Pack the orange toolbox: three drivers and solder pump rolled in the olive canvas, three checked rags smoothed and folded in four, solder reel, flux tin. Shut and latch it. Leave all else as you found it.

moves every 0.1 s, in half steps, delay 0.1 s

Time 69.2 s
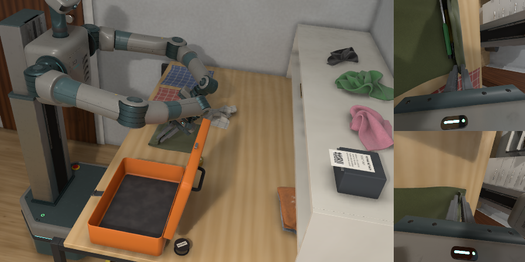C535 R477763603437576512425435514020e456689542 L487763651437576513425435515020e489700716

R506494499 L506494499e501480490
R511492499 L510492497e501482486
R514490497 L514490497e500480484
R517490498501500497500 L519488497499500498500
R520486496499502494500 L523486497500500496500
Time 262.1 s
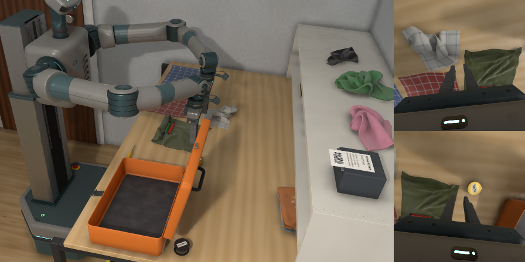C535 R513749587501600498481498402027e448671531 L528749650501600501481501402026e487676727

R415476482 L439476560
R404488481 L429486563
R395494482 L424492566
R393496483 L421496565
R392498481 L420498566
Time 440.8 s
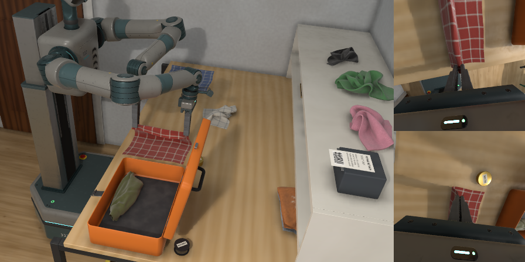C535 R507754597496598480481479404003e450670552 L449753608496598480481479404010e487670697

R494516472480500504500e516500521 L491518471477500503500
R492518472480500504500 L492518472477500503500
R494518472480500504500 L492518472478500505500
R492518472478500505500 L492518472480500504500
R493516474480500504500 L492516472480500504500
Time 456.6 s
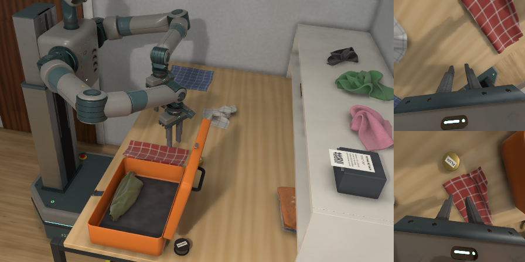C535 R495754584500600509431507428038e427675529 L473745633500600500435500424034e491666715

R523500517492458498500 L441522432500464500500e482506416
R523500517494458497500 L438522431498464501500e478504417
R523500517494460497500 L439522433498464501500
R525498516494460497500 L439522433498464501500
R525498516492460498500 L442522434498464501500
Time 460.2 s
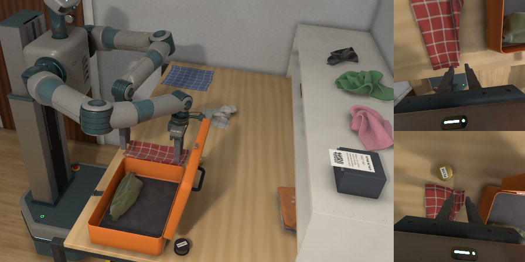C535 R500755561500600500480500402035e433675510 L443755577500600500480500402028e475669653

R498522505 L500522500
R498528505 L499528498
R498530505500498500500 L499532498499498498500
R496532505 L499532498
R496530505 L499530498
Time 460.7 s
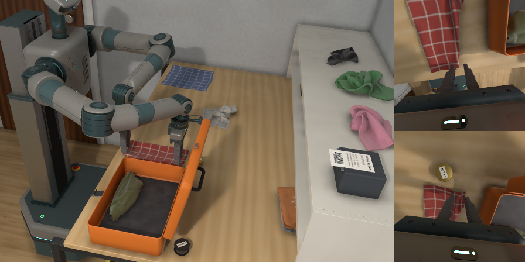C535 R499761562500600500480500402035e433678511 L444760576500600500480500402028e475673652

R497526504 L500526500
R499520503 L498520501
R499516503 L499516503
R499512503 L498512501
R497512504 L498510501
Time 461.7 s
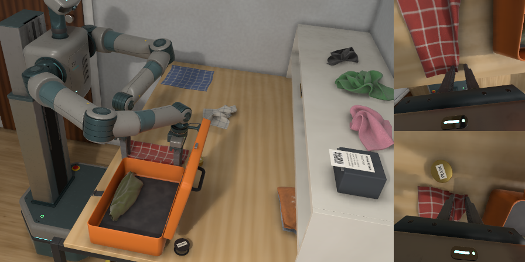C535 R499769562500600500481500402035e434682511 L444768576500600500480500402028e475678651

hold
hold
hold
hold
hold
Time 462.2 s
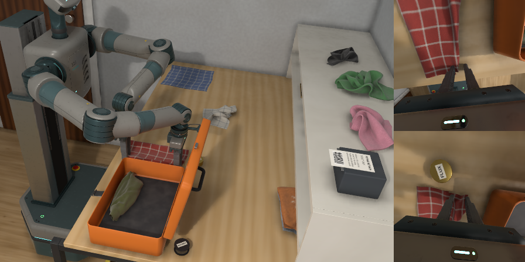C535 R499769562500600500481500402035e434683511 L444769576500600500480500402028e475678651

hold
hold
R498498501500500500490 L498500501500500500472
R499498503500500500490
R499498503500500500490
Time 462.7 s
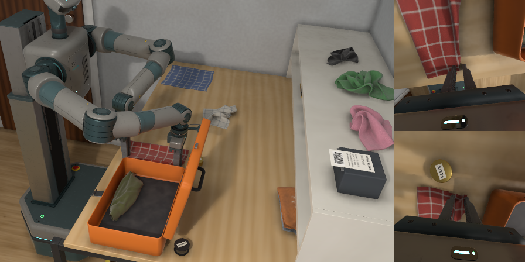C535 R499769562500600500481500402025e434683511 L444769576500600500480500402000e475678651

R497498504500500500490
R496498502500500500490 L499498503
R498498501500500500492
R498498501500500500493
hold
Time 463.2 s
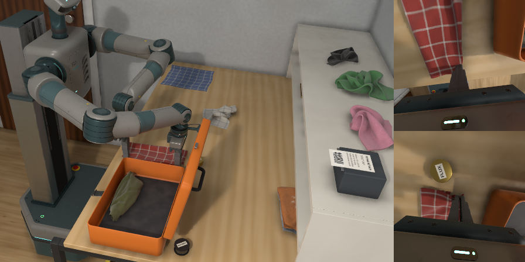C535 R499769562500600500481500402004e434683511 L444769576500600500480500402000e475678651

R499498503500500500495
hold
hold
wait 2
L498498501500500500530
L498496501
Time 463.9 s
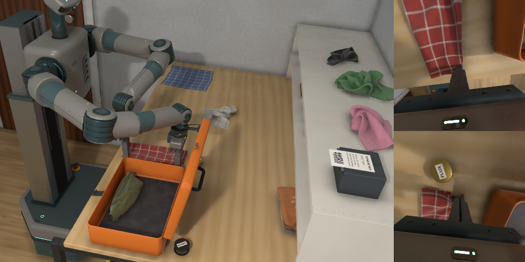C535 R499769562500600500481500402003e434683511 L444769576500600500480500402012e475678651

L498494501
L499490503
L498488501
L498486501504498500500
L497486499506498499500
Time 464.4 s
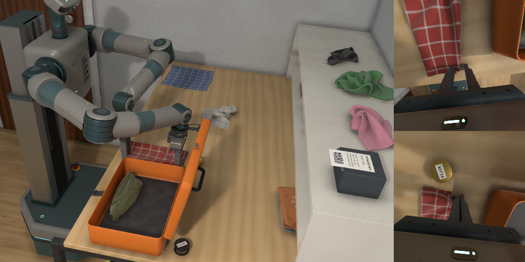C535 R499769562500600500481500402003e434683511 L444767576500600501481501402030e475677651

L496486497511500499500
L496486497511500499500
L496488497512500498500
L499490498
L498494501505500497500
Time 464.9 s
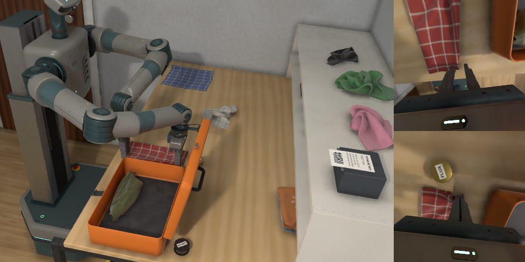C535 R499769562500600500481500402003e434683511 L443765575501600509481509402030e472676646

L500496500
L499496503502500499500
hold
L499498503
hold
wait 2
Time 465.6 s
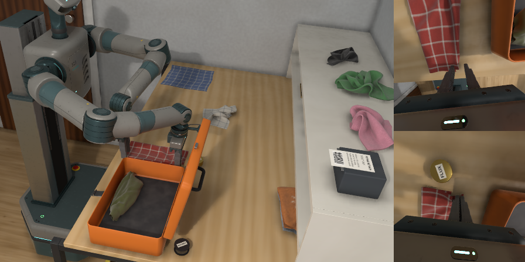C535 R499769562500600500481500402003e434683511 L444764575501599510481510402030e471676645

L501498502500500500503
L503500501
L507500501
L510502501499500498500
L514504501e501500502
L516504500
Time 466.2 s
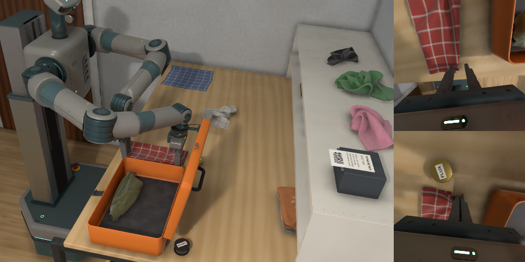C535 R499769562500600500481500402003e434683511 L445765575502599510481510402033e471676645

L518504499
L515504499
L510508501500502500500
L505508502
L501508502
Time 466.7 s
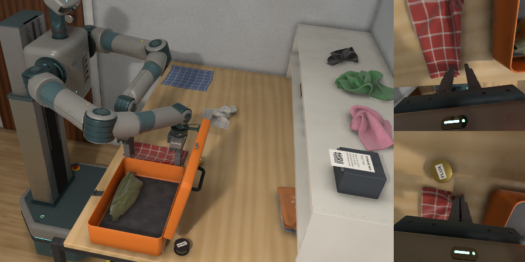C535 R499769562500600500481500402003e434683511 L448767574502599510480510402033e472677646

L501508502
L499508503
L499508503
hold
L498502501
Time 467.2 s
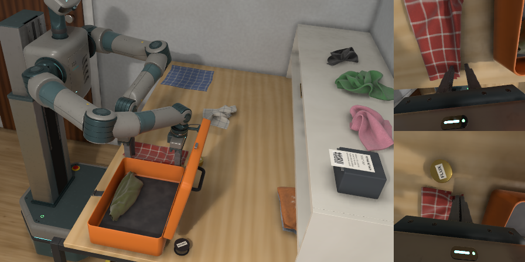C535 R499769562500600500481500402003e434683511 L449769574502599510480510403033e472678645

L498500501
hold
hold
hold
L499498503500500500467
hold
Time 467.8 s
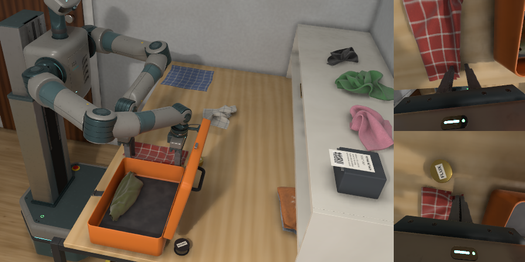C535 R499769562500600500481500402003e434683511 L449769574502599510480510403004e472678645

hold
hold
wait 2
R497494504 L499496503
R498490505 L500492504497500499500
R500482509 L499484507496498500500
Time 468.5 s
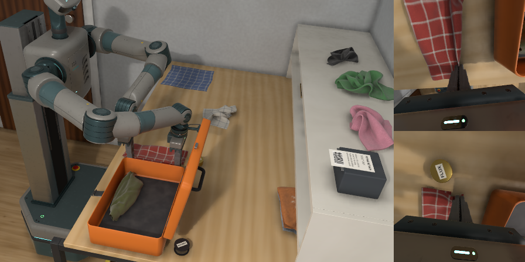C535 R499769562500600500480500402003e434683511 L449769574502599510480510403002e472678646

R500476513 L499476512494498501500
R501470518 L499472514494500501500
R501466518499500498500 L500468516494500501500
R501464518e507478510 L501466515494500501500
R501462518 L501466515492500502500
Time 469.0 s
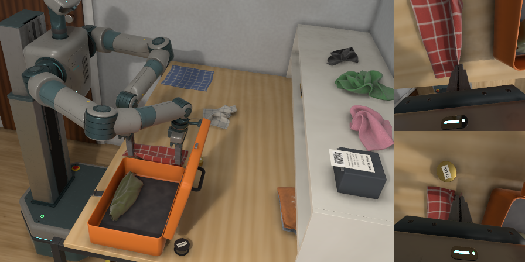C535 R500762565500600500480500402003e435679512 L449762577502600505481505402002e475674651

R501462518 L502466517492500502500
R501464520 L501466518492500502500
R502462524498498501500 L502466521492500502500
R503464530496498502500 L503466526492500502500
R506462536494500501500 L505466534492498502500e518480547
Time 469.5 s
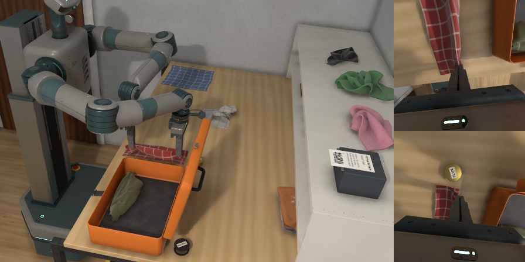C535 R500755570500600499481499402003e437675515 L450755581500600499481499402002e478670659

R507462542491500500500 L505466538492498502500e519478553
R507462546489500501500 L506466540490500503500
R505462547489500501500 L507466542490500503500
R507462546490500503500 L507466542490500503500
R507462546489500501500 L505468543490500503500
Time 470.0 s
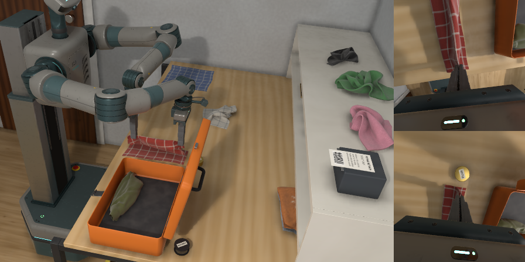C535 R502747580499600492481491402003e444669524 L452748590499600491481491402002e483666672

R508466548489500501500 L505470543490500503500
R509470550489500501500 L506474545489500501500
R507480551488500502500 L507482546488500502500
R508488553486500503500 L508490548486500503500
R509498554484500504500e540490578 L507498551486500503500
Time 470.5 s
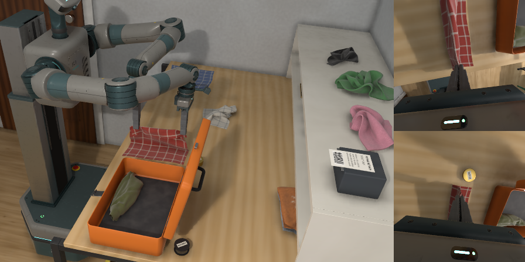C535 R504742590497598482481482403003e451665536 L453744599497598482482482403002e486665687

R510502556483500502500e540494583 L508502553486500503500
R508504557483500502500e536494583 L507504551484500504500
R507504555485500501500 L509504550484500504500
R509504554485500501500 L508506548484500504500e506524592
R510506552485500501500 L508508548486500503500e503526585
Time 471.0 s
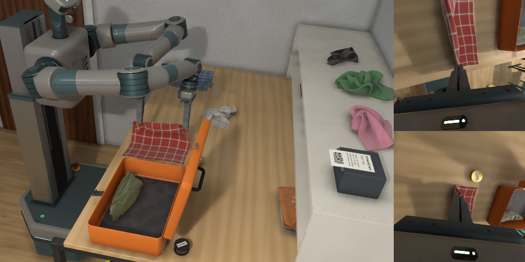C535 R506743601495596472482472406003e458663554 L455745609495596472482471406002e489669706

R508512548485500501500 L506512545486500503500
R505516543488500502500 L506514540488500502500
R504520537488500502500 L505516534489500501500
R505522534489500501500 L503520530489500501500
R505524531489500501500 L504522528489500501500
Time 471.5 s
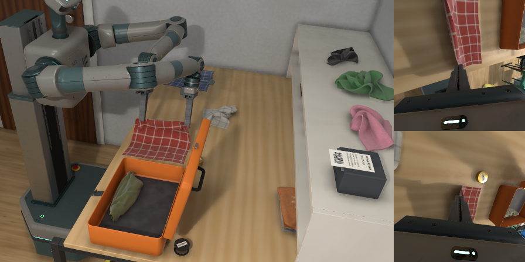C535 R508747610493593463482462409003e463666569 L457749618493593463483462409002e489676722

R504524529489500501500 L504522528489500501500
R504526529489498501500 L503522526489500501500
R503526530491498500500 L503522526490500503500
R503526530491500500500 L503524526490500503500
R504524528491500500500 L504522528490500503500
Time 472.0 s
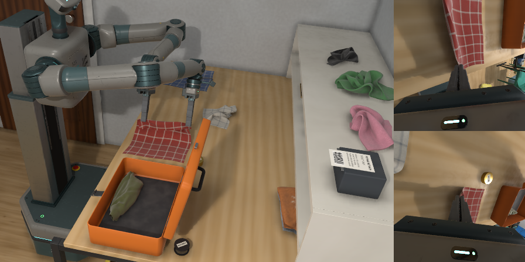C535 R510754618492589455483455413003e466671581 L458754624491589455483454413002e487684734

R504526528489500501500 L504522528489500501500
R504526528489500501500 L505522527491500500500
R504524528491500500500 L502522524491500500500
R503520523492500502500 L501518522492500502500
R502516517494500501500 L500514516494500501500
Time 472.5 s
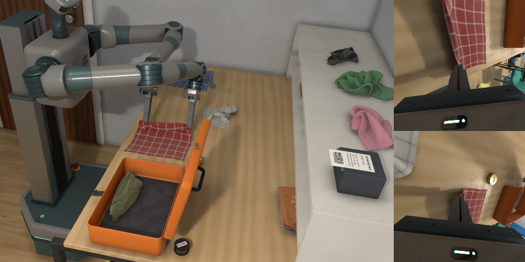C535 R511759623491586449483449416003e467677593 L459759630491586449484449416002e483691745

R499510512 L501508511496500500500
R498504505
hold
hold
hold
hold
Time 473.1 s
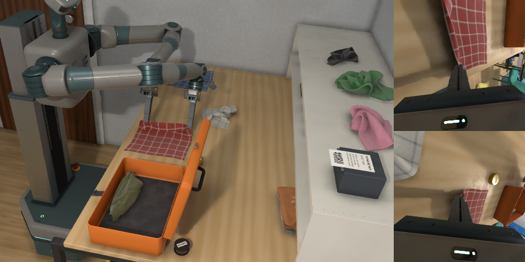C535 R511760625491585448483447417003e467678596 L460760631491585448484447417002e482692748

L498500496
R498498496 L497500495
hold
hold
R496498497
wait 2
R497498499500500500540 L499498498500500500540
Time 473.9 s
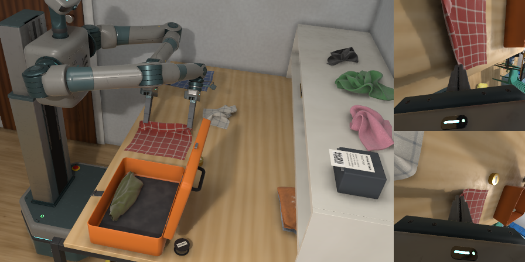C535 R511760625491585448483447417003e467678595 L460760631491585448484447417002e482693748

R497498499500500500540 L499498498500500500540
R497498499500500500526 L499498498500500500540
L497498499500500500511
hold
hold
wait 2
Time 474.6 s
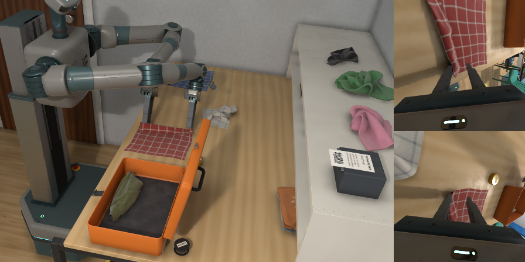C535 R511760625491585448483447417046e467678596 L460760631490585448484447417046e482693748

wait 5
R498498496
R498498496498500501500 L499498498500502500500
hold
hold
L497498499
hold
hold
hold
hold
R497496499503500501500 L497496499
R498492501504500500500 L497492499504500500500e504486495
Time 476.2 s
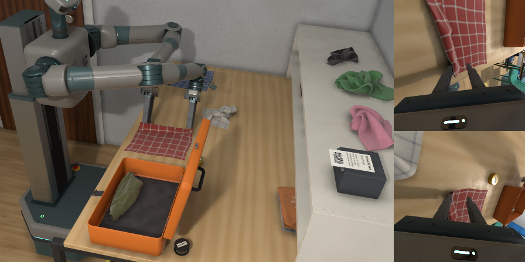C535 R511760625490585448484447417046e467679596 L460760631490585448483447417046e482693748

R498486501509500500500 L496486502508500498500e508472485
R499478503512500498500 L495478503512500498500
R499470503517500498500 L494472506517500498500
R499466503520500496500 L492468506520500496500
R496466497522500495500 L492468502522500495500
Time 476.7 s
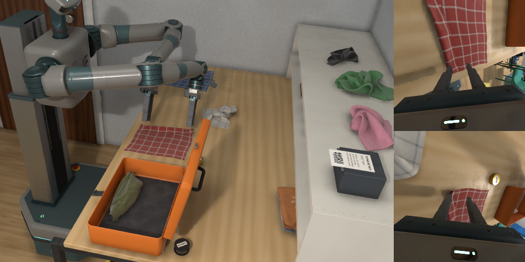C535 R511757625491589454483454413046e466675590 L459756632491588454483453413046e484684743

R494472489524500494500 L489472492524500494500
R491476475525500496500 L488478482527500495500
R491482462527500495500 L484482470527500495500
R487486455528502496500 L483486464527500495500
R486488449527502495500 L483488459527500495500
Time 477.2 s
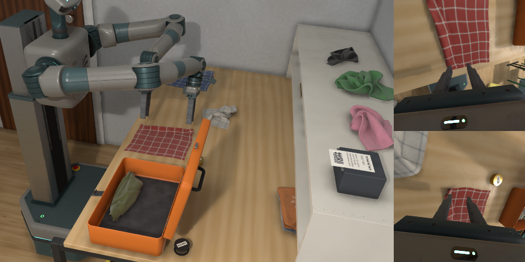C535 R510751620495596473482473405046e464670570 L457751628495596473481473406046e488673724

R484488449527500495500 L483490459527500495500
R486488449527500495500e470500394 L483490459527500495500
R485488451525500496500 L483490459525500496500
R486490453523500497500 L485490463524500494500
R488492461521500498500 L486492469520500496500
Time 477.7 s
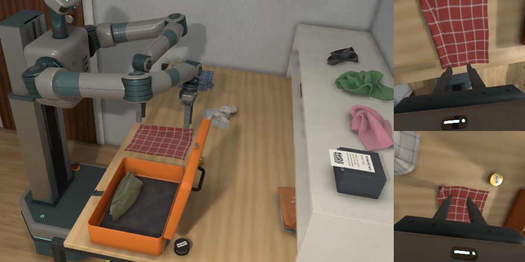C535 R508749609499600492481492402046e457670547 L454749619498600493481493402046e488664700

R492494472515500499500 L490492478514500497500
R496494484509500500500 L493494488508500498500
R497496495
hold
hold
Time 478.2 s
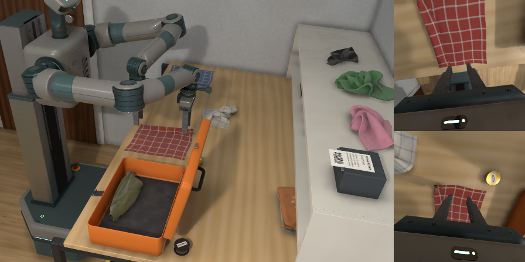C535 R507748605499600500481500402046e454671540 L452748616500600500481500402046e486662691

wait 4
R499498503 L499500503
hold
hold
hold
R499502503500500500497 L497502504500500500496
R500508504500500500497 L497506504
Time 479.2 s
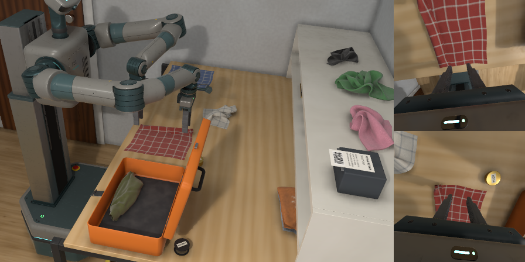C535 R507748605499600500481499402046e454671540 L453749616500600500481500402044e487662691

R501518506 L499516507
R504526507 L499526507
R506534508501502497500 L500534509
R507540510 L500538509
R507542510 L499540512
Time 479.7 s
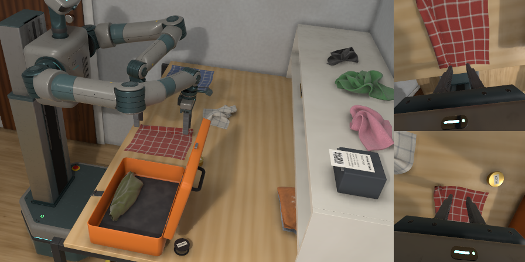C535 R508755607500600500480500402043e455675541 L453755618500600500481500402042e488666692

R507542510 L499542512e504522503
R506538511 L499538512e504522503
R505536509 L500536509
R504528507 L499528507
R502522504 L498524505
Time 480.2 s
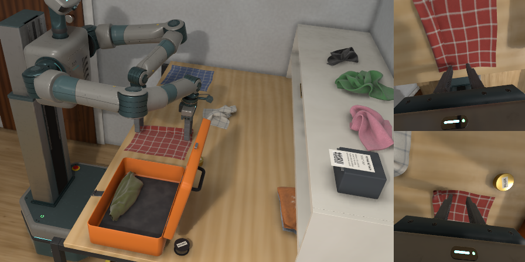C535 R510763609500600500480500402043e457680543 L453763620500600500481500402042e489671692

R499518503 L499518503502500499500
R498514501 L498514501
R498514501 L498514501
R498514501 L498514501
R498512501 L498514501
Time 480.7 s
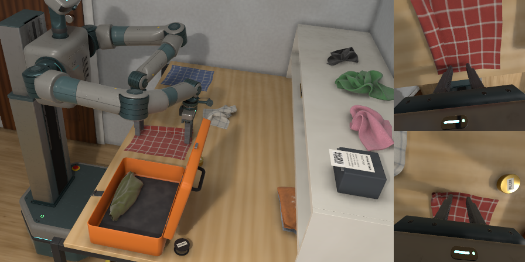C535 R510767609500600500480500402043e458683544 L453767620500600501481501402042e489674692

R498510501 L498512501
R498508501 L498508501
L498504501
R498502501
hold
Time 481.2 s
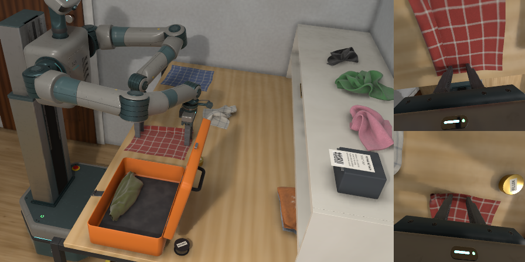C535 R510769609500600500480500402043e458684544 L453769620500600501481501402042e489675691

hold
R498500501 L498500501
R498502501 L498502501
R498504501 L498506501
R498506501 L498506501
L498508501
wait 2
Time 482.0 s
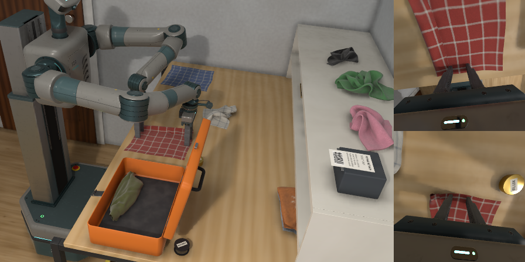C535 R510769609501600500480500402043e458684544 L453769620500600501481501402042e489675691

R498506501500500500490 L498506501498500501490
R498506501500500500490 L498506501498500501490
R498506501500500500490 L500506500498500501490
R497506499500500500490 L500504500498500501490
R497506499500500500490 L500504500497500499490
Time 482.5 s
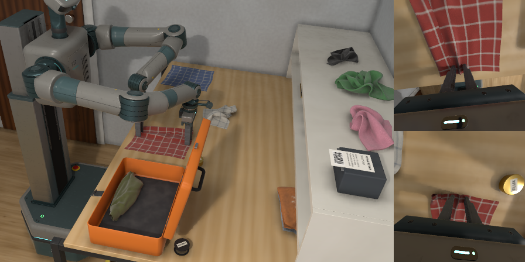C535 R510769609501600500480500402022e458684544 L453769620500600501480501402022e489676691

R497504499501500502490
hold
L497504499500500500500
R498506501
hold
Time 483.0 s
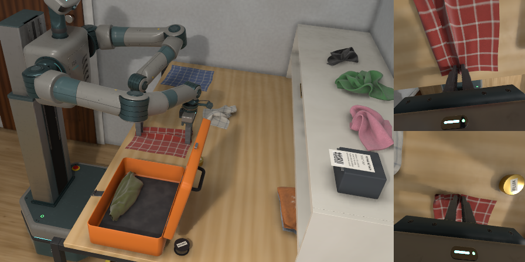C535 R510769609500600500480500402014e458684544 L453769620500600501480501402012e489675691

hold
hold
R497504499
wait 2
R497504499500500500493 L500504500498500501494
R498504501500500500493 L500504500498500501494
R498504501500500500495 L498504501498500501495
L498506501
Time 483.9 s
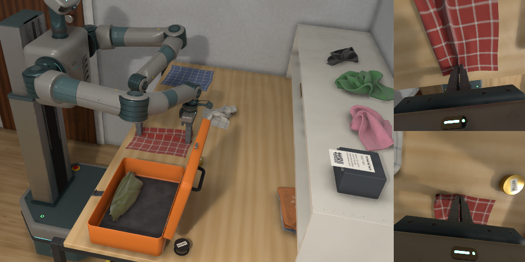C535 R510769609500600500480500402003e458684544 L453769620500600500480500402004e489676692

hold
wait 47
L498502501500500500505
L498504501
hold
L499504503499498498500
